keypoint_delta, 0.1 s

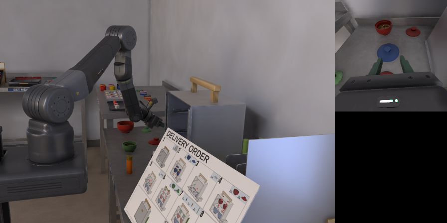R 6 458 1498, 74 55 39, 46 0 -89, 50. Base. Camera 1306, 1 24 97, 100 -3 0

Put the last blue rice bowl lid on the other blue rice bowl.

R526500528500499502501499503 B500500500
